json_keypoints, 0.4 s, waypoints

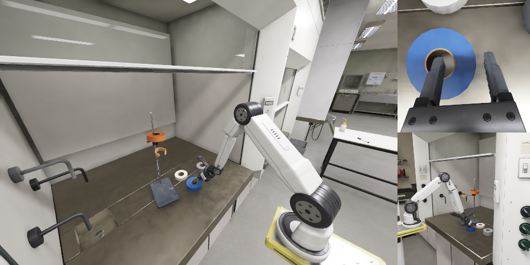R 610 -88 904, 70 5 -71, 7 -100 0, 46. Camera 171 410 1483, 61 -69 -39, -75 -66 0
{"arm": {"points": [525.7, -93.2, 988.9, 608.0, -54.6, 904.0, 612.3, -120.4, 903.8]}}

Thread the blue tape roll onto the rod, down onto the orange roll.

{"arm": {"points": [529.1, -93.3, 977.9, 611.4, -54.6, 893.0, 615.8, -120.4, 892.8]}}
